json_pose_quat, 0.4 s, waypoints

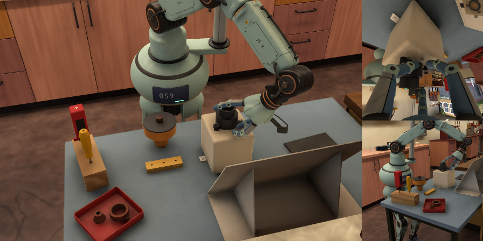R 436 195 168, -32 -49 -81, 50 -81 30, 61, tips 0 -17 147, 14 8 146, -71 41 147. Base. Camera 1325 11 886, -79 2 -61, 4 100 -3
{"arm": {"position": [0.436, 0.195, 0.168], "rotation": [0.214, 0.925, 0.218, -0.224], "gripper": 0.061, "thumb": [0.000, -0.017, 0.147], "index": [0.014, 0.008, 0.146], "middle": [-0.071, 0.041, 0.147]}, "base": [0.000, 0.000, 0.000]}

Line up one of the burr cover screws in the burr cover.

{"arm": {"position": [0.438, 0.199, 0.164], "rotation": [0.307, 0.870, 0.204, -0.327], "index": [0.015, 0.008, 0.146]}}
